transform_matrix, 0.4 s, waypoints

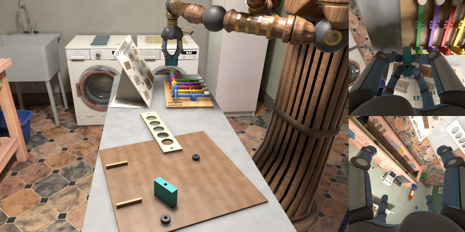R 774 -207 614, 57 3 -82, -1 100 3, 195, tips 0 -110 179, 109 0 179, 0 109 179, -109 0 179. L 504 -465 176, 0 0 -100, -57 82 0, 30, tips 0 26 177, 24 -1 177, 1 -24 176, -26 1 176. Base. Camera 897 1077 611, -23 -85 -46, -97 25 3
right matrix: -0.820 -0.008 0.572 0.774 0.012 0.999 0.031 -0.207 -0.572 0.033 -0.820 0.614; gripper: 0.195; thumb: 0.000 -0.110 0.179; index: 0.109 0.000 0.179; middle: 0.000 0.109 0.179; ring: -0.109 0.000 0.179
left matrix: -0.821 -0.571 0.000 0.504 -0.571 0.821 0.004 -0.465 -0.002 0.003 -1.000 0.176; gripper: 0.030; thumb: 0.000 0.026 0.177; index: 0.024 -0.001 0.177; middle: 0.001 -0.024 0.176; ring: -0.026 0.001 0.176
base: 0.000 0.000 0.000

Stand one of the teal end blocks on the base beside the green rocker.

right matrix: -0.823 -0.008 0.568 0.774 0.011 1.000 0.029 -0.207 -0.568 0.030 -0.822 0.614
left matrix: -0.820 -0.572 0.000 0.504 -0.572 0.820 0.003 -0.465 -0.002 0.002 -1.000 0.126; gripper: 0.015; thumb: 0.000 0.015 0.172; index: 0.007 0.009 0.167; middle: -0.006 -0.013 0.170; ring: -0.012 -0.005 0.169
